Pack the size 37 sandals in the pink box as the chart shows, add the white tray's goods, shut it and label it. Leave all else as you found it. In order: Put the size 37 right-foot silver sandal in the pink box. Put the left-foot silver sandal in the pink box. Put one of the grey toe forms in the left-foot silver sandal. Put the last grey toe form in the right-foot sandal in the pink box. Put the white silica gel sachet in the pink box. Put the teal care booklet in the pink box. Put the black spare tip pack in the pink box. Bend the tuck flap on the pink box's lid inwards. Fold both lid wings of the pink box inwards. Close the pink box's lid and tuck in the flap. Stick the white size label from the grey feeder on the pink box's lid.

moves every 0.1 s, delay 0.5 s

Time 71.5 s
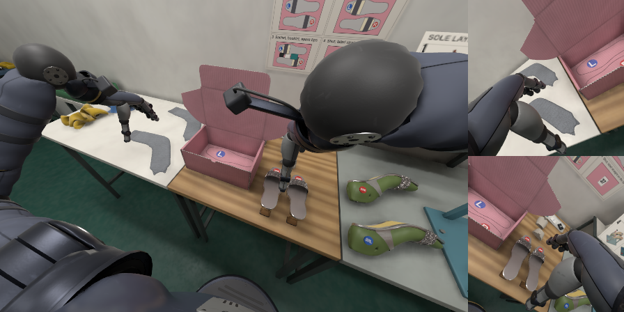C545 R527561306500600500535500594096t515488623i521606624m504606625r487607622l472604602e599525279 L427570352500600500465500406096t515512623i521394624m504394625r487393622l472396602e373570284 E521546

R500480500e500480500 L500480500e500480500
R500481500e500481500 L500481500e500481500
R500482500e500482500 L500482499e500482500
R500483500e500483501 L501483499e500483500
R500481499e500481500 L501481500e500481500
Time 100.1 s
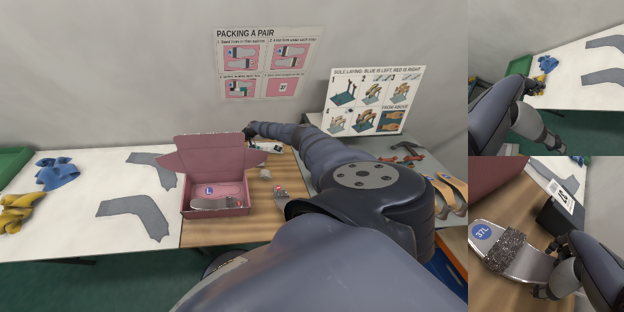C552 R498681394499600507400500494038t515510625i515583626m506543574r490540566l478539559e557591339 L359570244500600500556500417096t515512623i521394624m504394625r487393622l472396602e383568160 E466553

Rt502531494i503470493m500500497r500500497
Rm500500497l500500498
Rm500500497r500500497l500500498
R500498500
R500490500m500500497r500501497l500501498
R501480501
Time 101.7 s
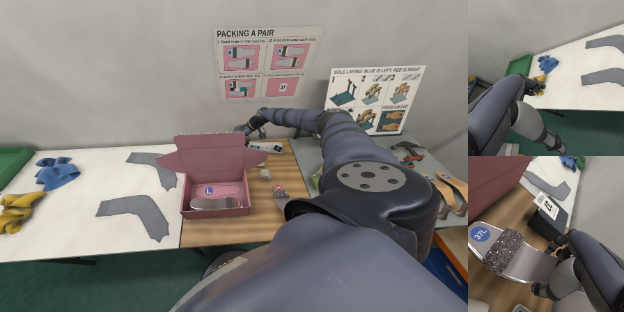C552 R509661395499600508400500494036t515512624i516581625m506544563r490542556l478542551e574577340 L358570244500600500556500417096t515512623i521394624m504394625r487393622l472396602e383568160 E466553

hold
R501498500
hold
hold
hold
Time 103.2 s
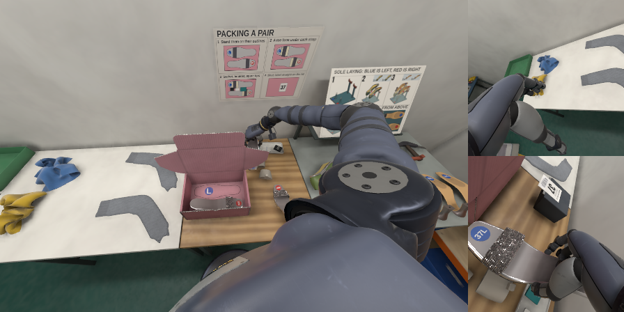C552 R530658391517598507402515514036t515512625i516581625m506545563r490542556l478542551e589567334 L358570244500600500556500417096t515512623i521394624m504394625r487393622l472396602e383568160 E466553

R518485454497518499500
R509484450497517501500
R503484449497516503500t504531493r500501499
R500485449496516504500e518484471
R497485449496516504500
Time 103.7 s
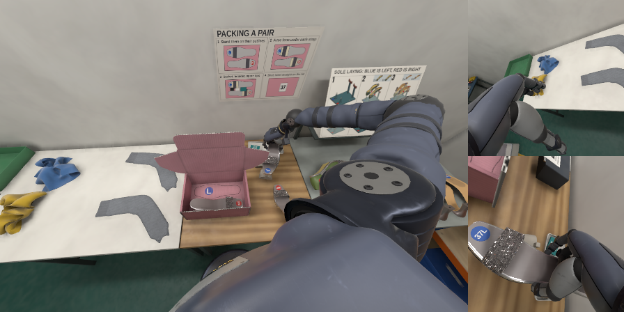C553 R552652376531595498414528543036t515512625i516581625m506545563r490542556l478542551e606555322 L358570244500600500556500417096t515512623i521394624m504394625r487393622l472396602e383568160 E466553

R489486451497516504500
R479489455498515503500
R466492464499512502500t501530494
R456495473500510502500
R450498482501508501500
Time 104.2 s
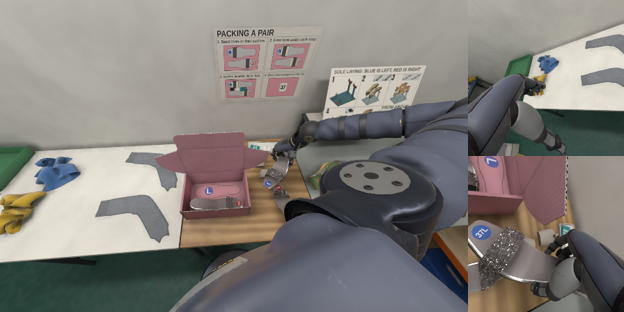C553 R554643349523596485430527566036t517512624i516581625m506545563r490543556l478542551e616545306 L359569244500600500556500417096t515512623i521394624m504394625r487393622l472396602e383568160 E466553

R447500488501506501500
R446501491502505501500
R447502493503505501500e450529549
R447504496504508501500
R449506502507512501500
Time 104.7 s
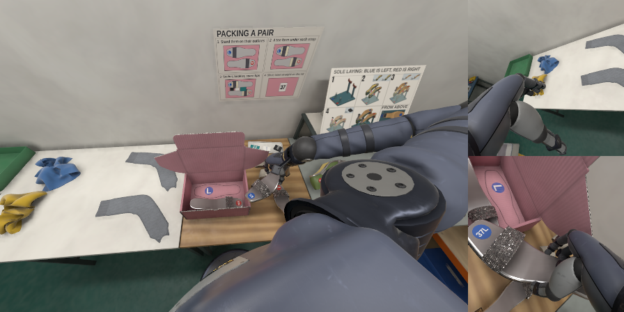C552 R532640330515597481445524580036t517512624i516581625m506545563r490543556l478542551e613549312 L359569244500600500556500417096t515512623i521394624m504394625r487393622l472396602e383568160 E466553

R456509506508514502500
R463510510509515502500t500530494
R468510512510516502500
R470510512510516503500e454523508
R470513512510516503500e455523504
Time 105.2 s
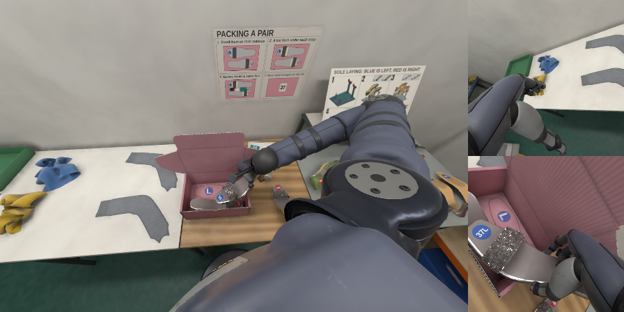C552 R506642328511598486456517588036t517512624i516581625m506545563r490543556l478542551e586566337 L358570244500600500556500417096t515512623i521394624m504394625r487393622l472396602e383569160 E466553

R472519512509514502500e459524499
R482534508506509501500e470525493
R492547503503504500500e482524490
R499552500e489523489
R501550500e492521489
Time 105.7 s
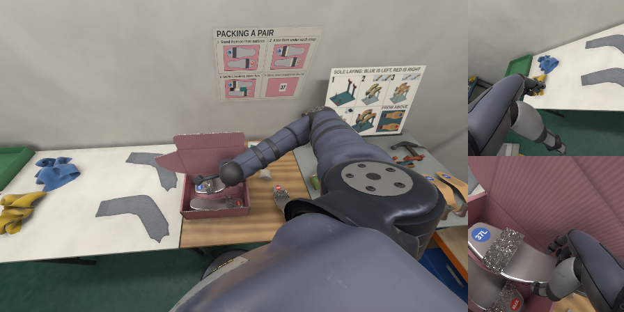C553 R487648335505600502484499599036t516512624i516581625m506545563r490543556l478542551e560580343 L359570244500600500556500417096t515512623i521394624m504394625r487393622l472396602e383568160 E466553

R502540500500500501500e494517490
R501527500t501523496i502477496e496511493
R500513499t500508499i500492499
Rt500499500i500501500
Rt500498500i500502500
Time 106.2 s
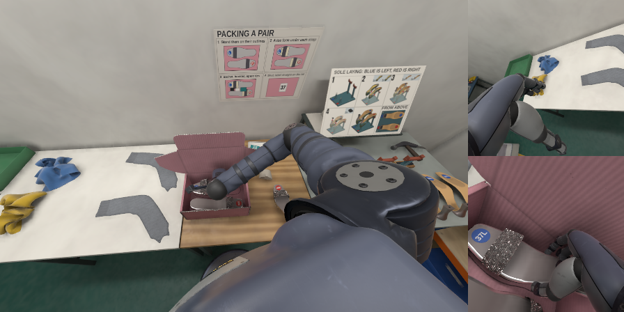C553 R482673337505600507493493600036t516512624i516581625m506545563r490543556l478542551e549593338 L359570244500600500556500417096t515512623i521394624m504394625r487393622l472396602e383568160 E466553

R501501500t501497500i501502500
Ri500501500
hold
hold
Rt499500500i500498500m500499505r500498504l501498503
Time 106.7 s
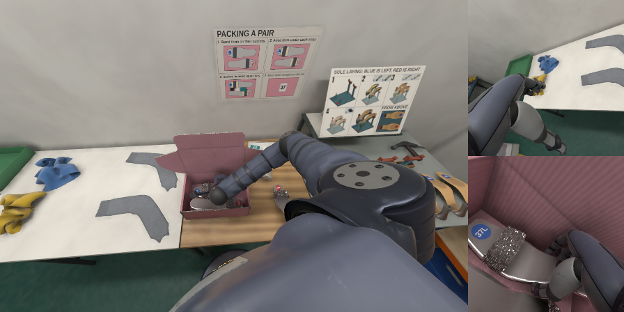C552 R482680337504600507493493600039t515510624i515584625m506545563r490543556l478542551e548596337 L359570244500600500556500417096t515512623i521394624m504394625r487393622l472396602e383568160 E466553

Rt499501500m500498507r500499503l501497504
Rm500499507r500498507l501498505
Rm500500505
Rl500500502
R500498500t500498500i500503500m500500502r500500502l500500502
R500496500i499503500m500500502r500500502
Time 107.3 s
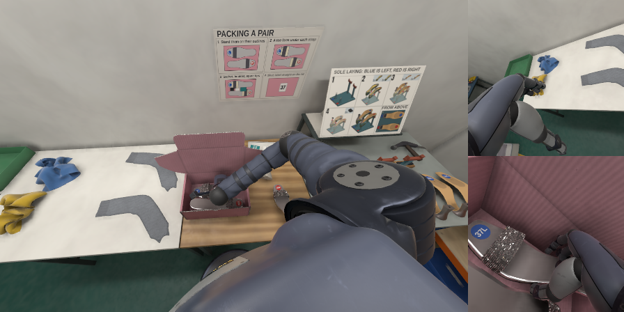C552 R482680337504600507493493600040t516509624i515584625m506543567r490541558l479540554e548596337 L359570244500600500556500417096t515512623i521394624m504394625r487393622l472396602e383568160 E466553

R500490499r500500502l500500502
R500479499i500501500r500500502
R500467497
R499456492m500500501e502484509
R502452490499499499500t500501500i500499500e505480511
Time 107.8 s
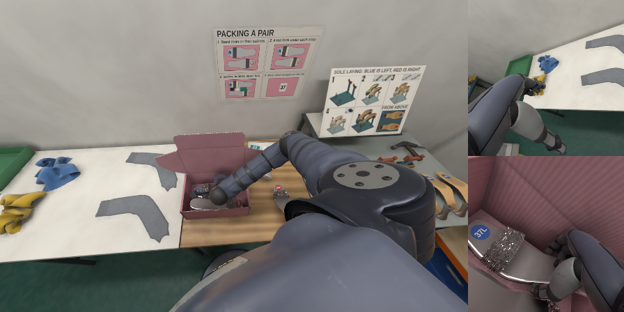C552 R482679338504600507493493600041t515508624i515586625m506543573r490540564l478540558e548596337 L359570244500600500556500417096t515512623i521394624m504394625r487393622l472396602e383568160 E466553

R511453490497497499500e515478510
R525461491494493499500t500503500i500498500e532475507
R539473494491490499500t500510500i500491500m500500498r500500499l501500499e551469502
R548481495489489499500t500502500i500498500m500501500r501500500l501499500e563465494
R551483495488488499500t500510499i501490499m500500499r500500499l501500499e568462485
